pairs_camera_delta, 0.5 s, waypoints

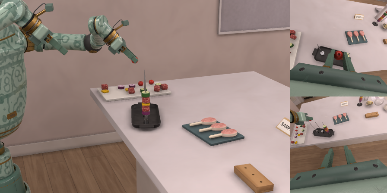R -290 -164 1589, 66 58 48, 38 28 -88, 34. L -45 -160 1933, 71 65 28, 9 32 -94, 26. Base. Camera 734, -1 -95 -32

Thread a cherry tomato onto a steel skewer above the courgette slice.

R: position x=+0 y=+0 z=+0 rotation rx=+0.3 ry=-0.4 rz=+0.2 | L: position x=-2 y=+54 z=-44 rotation rx=-0.1 ry=+3.5 rz=+0.7 grip=-1 | base forward=+0 left=+0 turn_left=+0.0
